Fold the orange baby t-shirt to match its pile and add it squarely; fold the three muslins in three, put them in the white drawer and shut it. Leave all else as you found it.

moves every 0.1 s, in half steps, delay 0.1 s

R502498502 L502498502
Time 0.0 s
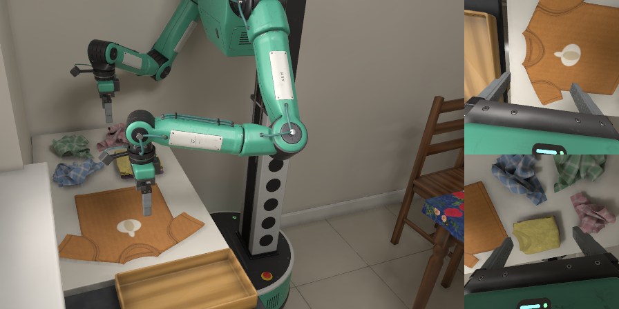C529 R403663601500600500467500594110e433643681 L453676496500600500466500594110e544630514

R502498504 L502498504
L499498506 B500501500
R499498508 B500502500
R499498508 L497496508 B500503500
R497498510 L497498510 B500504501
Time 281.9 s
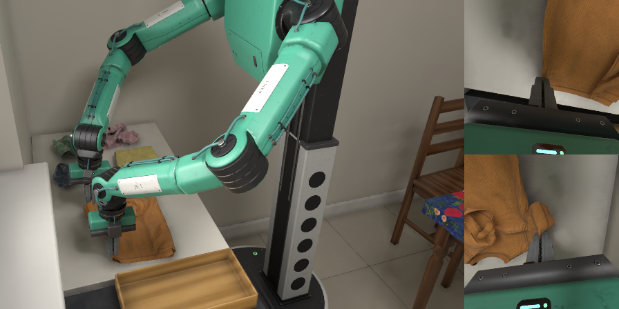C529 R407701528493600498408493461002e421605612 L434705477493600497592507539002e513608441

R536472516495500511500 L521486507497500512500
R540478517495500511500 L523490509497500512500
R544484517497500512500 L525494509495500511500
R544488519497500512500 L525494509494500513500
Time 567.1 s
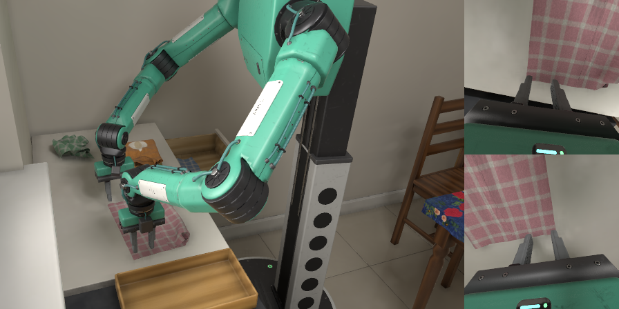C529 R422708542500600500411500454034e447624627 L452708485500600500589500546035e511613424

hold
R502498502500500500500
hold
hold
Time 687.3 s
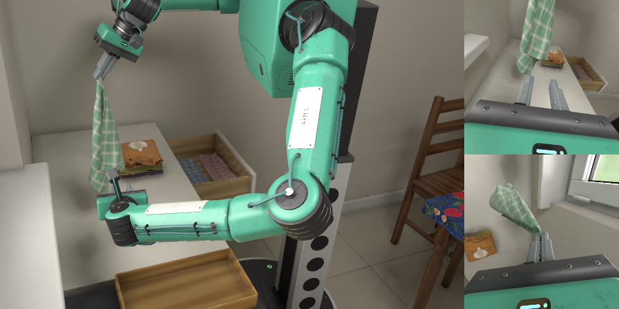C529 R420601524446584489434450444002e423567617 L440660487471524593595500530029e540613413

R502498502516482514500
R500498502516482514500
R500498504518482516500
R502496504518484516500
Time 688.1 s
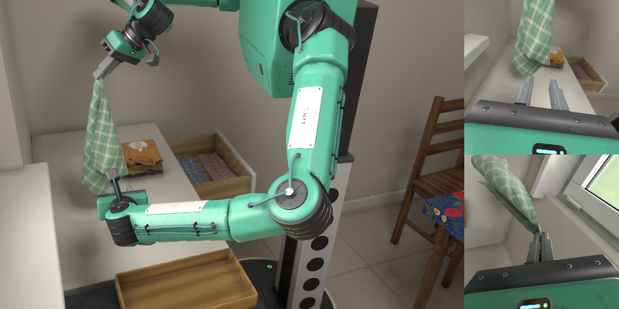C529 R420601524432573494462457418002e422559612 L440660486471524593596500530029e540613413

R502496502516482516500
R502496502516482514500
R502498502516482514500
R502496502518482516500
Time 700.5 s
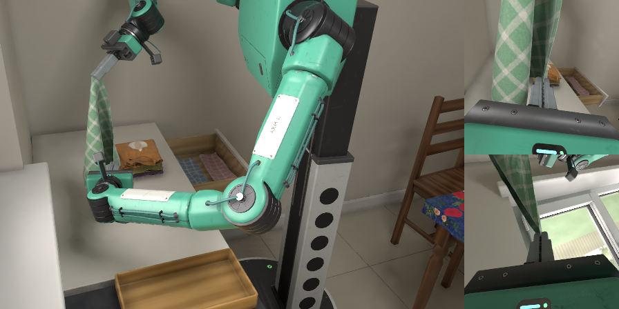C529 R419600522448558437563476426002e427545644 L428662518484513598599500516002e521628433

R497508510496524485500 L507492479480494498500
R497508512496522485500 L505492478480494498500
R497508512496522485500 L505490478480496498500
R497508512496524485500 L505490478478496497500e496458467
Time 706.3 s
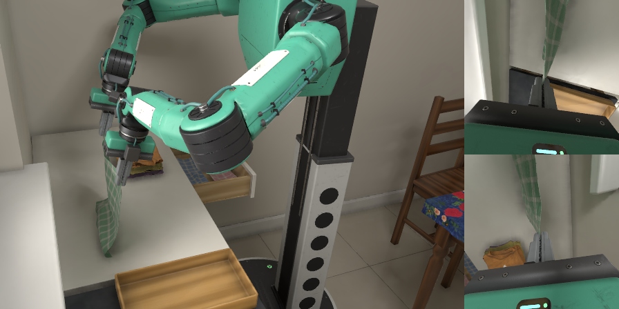C529 R416653545474596489411472463002e428583641 L441656486474596489589528537002e502582415

R539538515 L539538515
R539538515 L539536515
R539538515e506518503 L539536515
R539538515 L539538513
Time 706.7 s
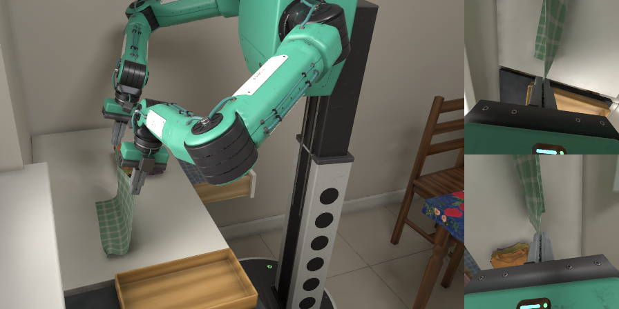C529 R423662547474596489411472463002e430588643 L449665489474596489589528537002e504588415

R539538515 L539538513
R539536515500500498500 L537536514e505520505
R539536513 L539538515e503518506
R535534512500500498500 L537536514502500498500e505520507
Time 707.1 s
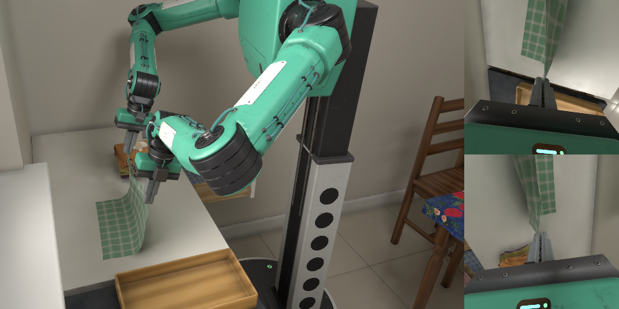C529 R431670550475596490411473463002e432593644 L456673491474596489589528537002e506593416

R535534512500500496500 L535534512502502496500
R535532512502500496500 L533530512502500496500
R535532514502500496500 L533530512500500496500
R535532514502502496500 L535532512500500496500
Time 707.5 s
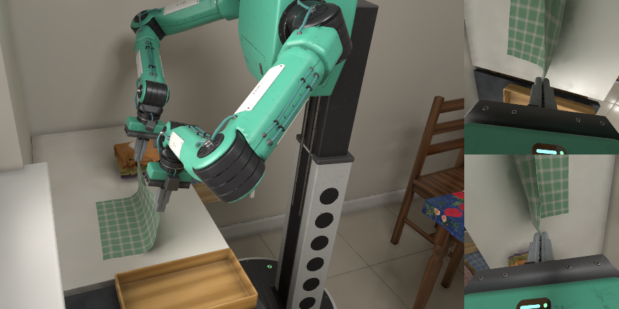C529 R438677553477597490411475463002e434598645 L463681494476597491589526537002e508597417

R535532514501502494500 L535532512502500496500
R533532512500500496500 L535532512502500496500
R533530512502500496500 L535530512502500496500
R535528512503500494500 L533526514503500494500
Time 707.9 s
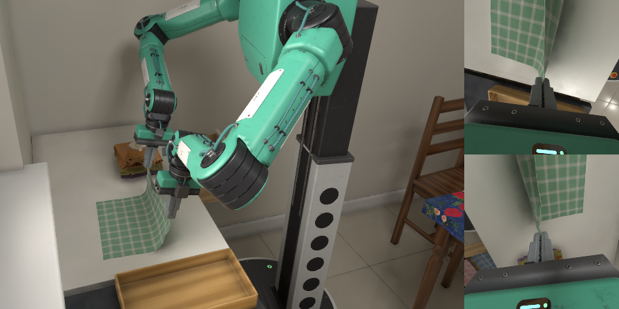C529 R445685555480598491410478463002e437602645 L470688496479598492590522537002e510602418

R535524512503500492500 L535524512503500492500
R535522514503500490500 L535522512503500490500
R533518512503500490500 L535520512503500490500
R523512509503500494500 L521510509
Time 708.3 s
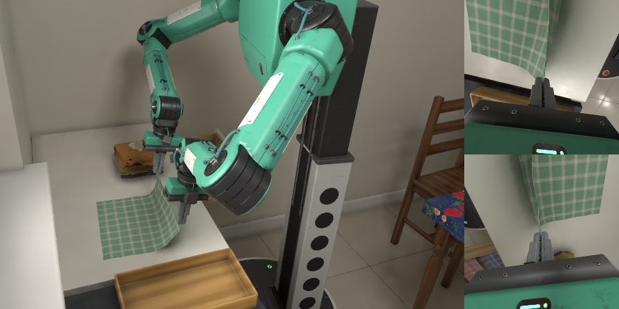C529 R452690557485599494409484462002e439606645 L477693498484599494591517537002e512606419

hold
L502498502
hold
hold
hold
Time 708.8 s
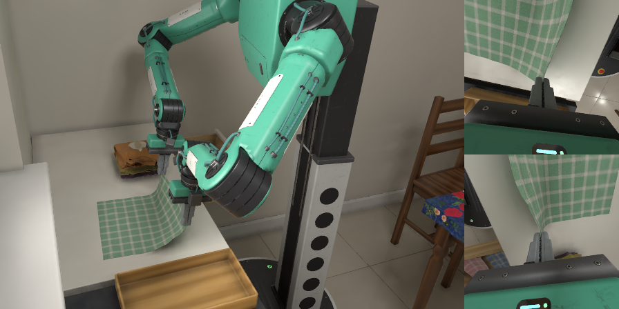C529 R455692558487599495408486462002e439607646 L480695500487599495592514537002e512607420

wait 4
R492500497503502494500 L490500497502500496500
R483502494505502491500 L481502492503502490500e482482500
R479502493505502489500 L475500491505502489500
R480504496505504489500 L473500491505502489500
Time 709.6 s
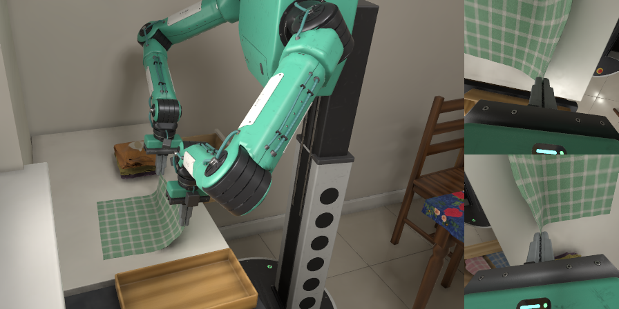C529 R453692558491600496408490463002e439606644 L478695499490599496592511537002e511605420

R480504496503504488500e490490485 L475500491505502489500
R481502494503502490500 L477502491503502488500
R479506493503502490500 L477506491503502488500
R477512491503502492500 L477508491503502490500
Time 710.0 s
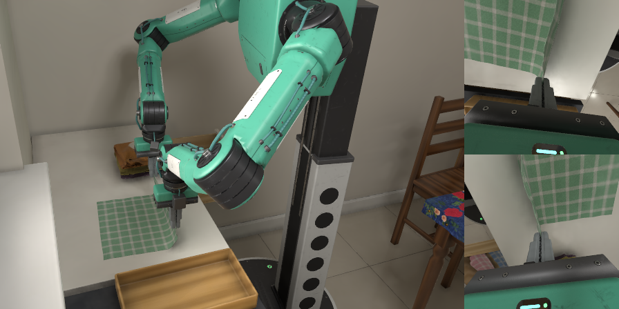C529 R448693556499600499407499465002e437604642 L472696497499600500593501536002e508602420

R475514491503502492500 L477510491503502492500
R477514493503502492500 L477510491503502494500
R479514493503504492500 L477512491503502494500
R479514493503504494500 L479512491503502492500
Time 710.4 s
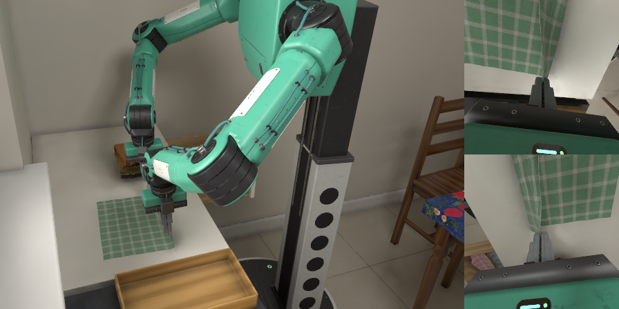C529 R443696555505600502406505466002e436605638 L467698495505600502594495534002e505602421

R481516494503502494500 L481514492503502492500
R483518494503502494500 L483514494503502494500
R485520494503502494500 L484516496503502494500
R484520496501500494500 L484516496501502494500
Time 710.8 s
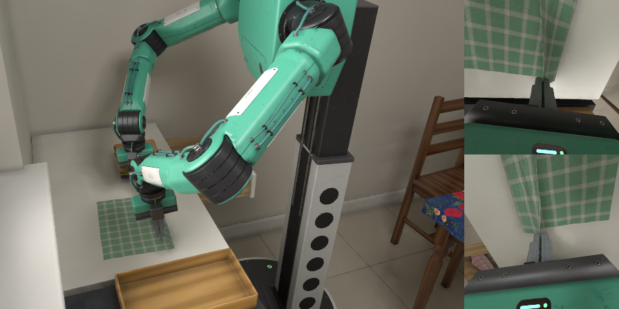C529 R438700553510599504406510468002e436606635 L462701493510599504594489533002e503602423

R486520496501500494500 L485516494501502494500
R487520494503502494500 L487516494503502494500
R489520495503502494500 L488516497503500494500
R490520497503500494500 L490518497501500494500
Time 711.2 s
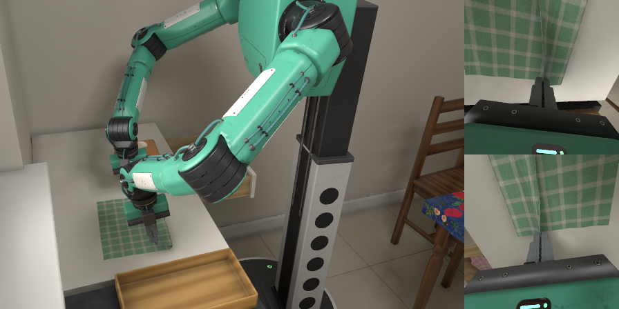C529 R435705552514599505406515469002e437609631 L458705492514599505594485531002e501604426

R492520497501500494500 L492518497501500494500
R492518497501500494500 L492516497503500494500e486506515
L496508500
L498502500500500498500
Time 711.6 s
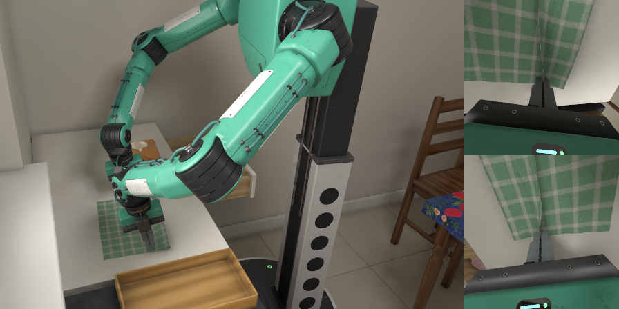C529 R433709551519598506407520469002e438611628 L456709491519598506593480531002e499606428

R502498502500500500500 L502498502
hold
hold
R502498500
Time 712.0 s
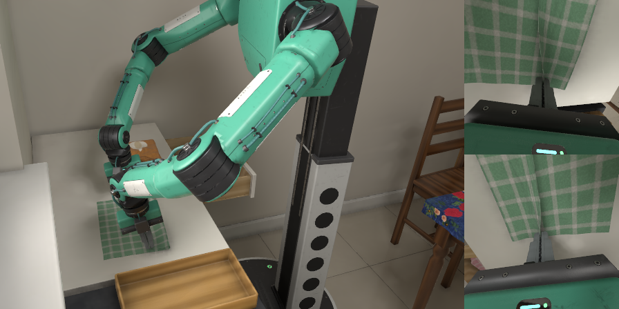C529 R432710551519598506407520469002e438611627 L456709491520598507593479531002e498606429

R502498500500500500516 L502498500500500500516
hold
R502498500502500498500
hold
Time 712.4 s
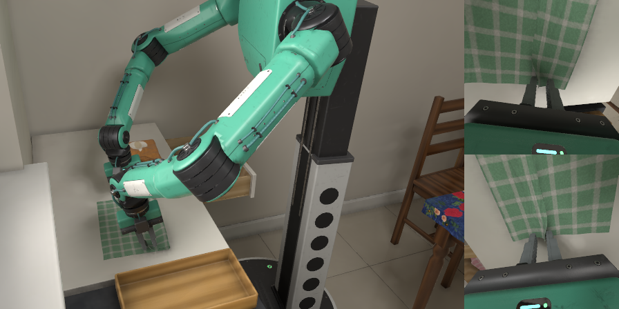C529 R433710551520598506407521469018e438611627 L456709491520598507593479531018e498606429

R500498502
hold
R500494502500500502500 L502492502
R500488500500500504503 L500486502500500504503
